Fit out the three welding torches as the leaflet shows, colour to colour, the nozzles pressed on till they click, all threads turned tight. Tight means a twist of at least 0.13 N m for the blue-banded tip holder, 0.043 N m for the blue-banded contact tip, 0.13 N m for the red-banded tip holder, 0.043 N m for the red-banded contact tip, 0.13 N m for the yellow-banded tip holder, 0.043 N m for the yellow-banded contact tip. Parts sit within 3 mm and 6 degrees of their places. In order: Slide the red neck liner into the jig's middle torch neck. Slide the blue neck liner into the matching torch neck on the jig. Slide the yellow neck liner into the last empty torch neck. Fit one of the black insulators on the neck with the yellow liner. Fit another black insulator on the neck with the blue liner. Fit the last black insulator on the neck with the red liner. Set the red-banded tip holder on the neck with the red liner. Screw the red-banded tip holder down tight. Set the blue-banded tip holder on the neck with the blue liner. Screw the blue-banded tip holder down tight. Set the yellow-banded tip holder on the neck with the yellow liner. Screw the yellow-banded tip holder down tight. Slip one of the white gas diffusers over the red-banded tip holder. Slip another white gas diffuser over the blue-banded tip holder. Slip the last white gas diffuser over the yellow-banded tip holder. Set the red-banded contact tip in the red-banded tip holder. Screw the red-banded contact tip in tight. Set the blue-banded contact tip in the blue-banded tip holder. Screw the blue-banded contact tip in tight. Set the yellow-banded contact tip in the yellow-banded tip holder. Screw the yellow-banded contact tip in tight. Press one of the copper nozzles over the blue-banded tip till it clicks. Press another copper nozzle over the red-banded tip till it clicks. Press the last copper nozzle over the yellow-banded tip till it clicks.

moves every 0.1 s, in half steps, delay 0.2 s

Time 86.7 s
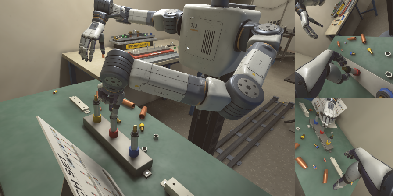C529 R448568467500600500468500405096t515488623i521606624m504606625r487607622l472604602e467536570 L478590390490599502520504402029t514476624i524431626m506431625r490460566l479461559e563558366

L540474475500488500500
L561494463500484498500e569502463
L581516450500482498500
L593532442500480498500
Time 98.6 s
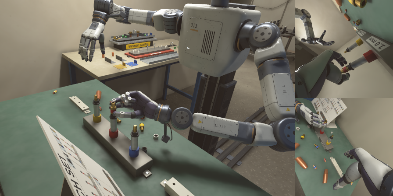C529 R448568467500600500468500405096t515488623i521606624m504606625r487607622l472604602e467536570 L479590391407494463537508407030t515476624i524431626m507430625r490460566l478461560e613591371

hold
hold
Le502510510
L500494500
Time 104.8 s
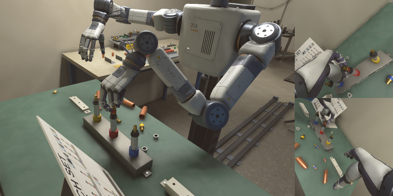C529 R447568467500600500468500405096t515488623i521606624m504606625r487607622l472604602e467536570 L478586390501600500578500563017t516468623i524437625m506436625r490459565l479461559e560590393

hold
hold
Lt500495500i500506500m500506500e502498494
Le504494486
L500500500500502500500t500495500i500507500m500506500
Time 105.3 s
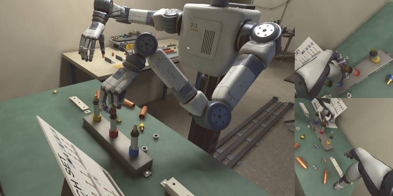C529 R448568467500600500468500405096t515488623i521606624m504606625r487607622l472604602e467536570 L478587390501600500578500563023t515472624i524434626m506434626r490460566l478461560e561590392

L500500500500506500500t500495500i500507499m500501499e508490480
L500500500500518500500t500497499i499503499m500503499e517484466
L500500500500532500500t501492497i499504498m500505497r500500498l501500498e527478449
L502500498502558500500t501489496i498505498m500507497r500500497e539470435
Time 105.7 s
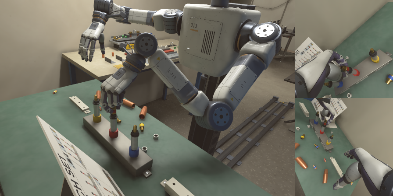C529 R447568467500600500468500405096t515488623i521606624m504606625r487607622l472604602e467536570 L478587390500600500579500562013t515468625i525440626m506439626r490460566l478461560e562588389

L502500500502582500500t501488496i499506498l501500497
L502498500502602500500t500488496i499507498r500500497l501500497
L502500500502614500500r500500497
L500500498502618500500r500500497l500500498
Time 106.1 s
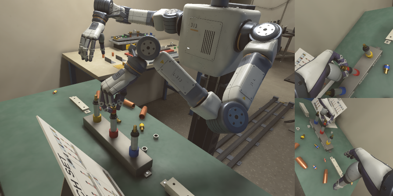C529 R447568467500600500468500405096t515488623i521606624m504606625r487607622l472604602e467536570 L478587390501600500596499529011t516466624i524440626m506440625r490460564l479461558e568583378

L500498498502618502500r500500497l500500498
L500498500502620502500
L500500500500622502500t500489497r500499497l500499498e444436497
L500500502500620500500e438408493
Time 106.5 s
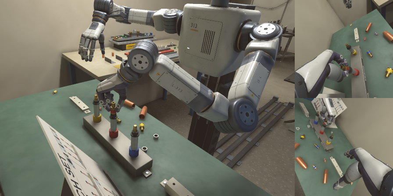C529 R447568467500600500468500405096t515488623i521606624m504606625r487607622l472604602e467536570 L478587390501600499587499451011t516466624i525440626m506440625r490460560l479461555e569576372

L500500502500616500500e432388497
L500498500502600500500i498506498r499499498l500499498e436396511
L500498500502576500500e444418521
L500498498500544500500
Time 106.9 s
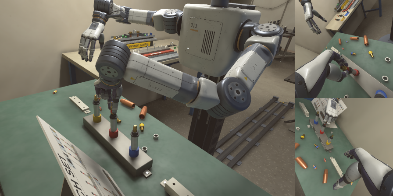C529 R447568467500600500468500405096t515488623i521606624m504606625r487607622l472604602e467536570 L478587390500600499521499402011t515467624i524441626m506440625r491459558l479460553e557559371

L500498500500518500500r500498499l500499499
hold
hold
L500500500t500491497i499505498m500504498
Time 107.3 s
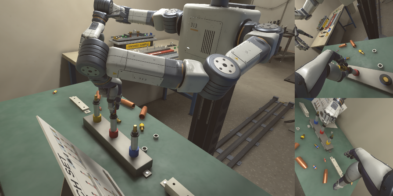C529 R447568467500600500468500405096t515488623i521606624m504606625r487607622l472604602e467536570 L478587390500600500485500401011t516467624i524441626m506440625r490458556l478459551e549548375

L500500500500496500500t500497499i500502499m500501499
L500500500500480500500t500501500i500499500m500499500r500501500
L500500500500460500500t500503500i500497500m500497500
L502500498500430500500t500504500i500496500m500496500e565526451
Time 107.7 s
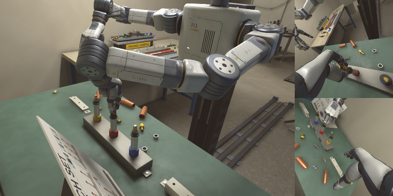C529 R447568467500600500468500405096t515488623i521606624m504606625r487607622l472604602e467536570 L478587390500600500487500401013t516468624i524440625m506440625r490457556l478458550e549549375

L502500498500404500500
L504500500500388500500t500501500i500498500
L502498502500384502500i500498500r500500503l500501503
L502498502500390502500r500501503
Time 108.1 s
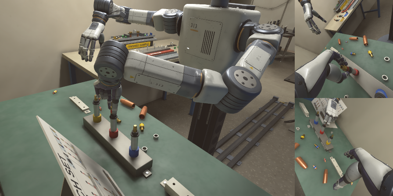C529 R447568467500600500468500405096t515488623i521606624m504606625r487607622l472604602e467536570 L478587390501600499539499408020t516472624i524437626m507436625r490458556l478458550e560553366

L500500504500394502500r500502507l501502506
L500500502500396502500r500501505l500501503e534508487
L500500502502396502500
L500500502502394502500i500501500r500500502l500500502
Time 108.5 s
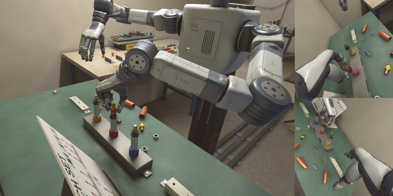C529 R448568467500600500468500405096t515488623i521606624m504606625r487607622l472604602e467536570 L478587390501600499592499461021t516471624i524435626m507436625r490460561l478460555e575557359

L498500502500388500500r500500502
L498500502500386500500r500500502
L498500502500386498500r500500502l500500502
L498502502500386498500
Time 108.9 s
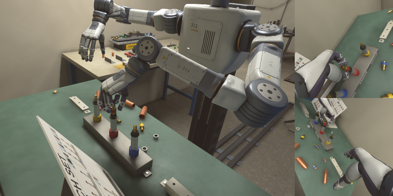C529 R448568467500600500468500405096t515488623i521606624m504606625r487607622l472604602e467536570 L478587390500600501594500535021t516471624i524436626m507436625r490460564l478460557e575559360

L498502502498384498500l501500501e411490558
L498500502498388496500l501501501e417454548
L498500502500394496500e423398534
L500500502500392496500e429364533
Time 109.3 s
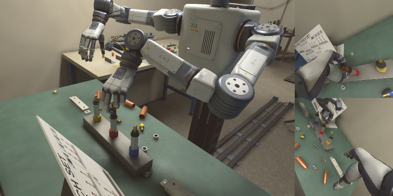C529 R448568467500600500468500405096t515488623i521606624m504606625r487607622l472604602e467536570 L478587390499600501540499591021t516471624i524436626m507436625r490460566l479460559e560560369

L500498498498388498500e431366549
Re500502500 L500494498498392498500e439398561
L500494498500410498500e455432557
L500498498502438500500e469462541
